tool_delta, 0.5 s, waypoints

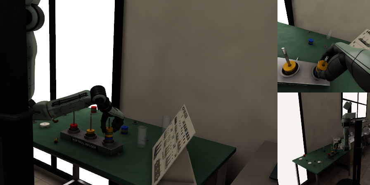R -123 537 1450, -18 96 23, 79 0 62, 37, tips 20 26 149, 31 82 150, 8 82 150, -13 51 68. Base. Camera 660, 1 23 97, 100 -5 0

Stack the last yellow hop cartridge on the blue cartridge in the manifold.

R522506455501501500521t500489500i500513500m500513500r500498507 B500500500
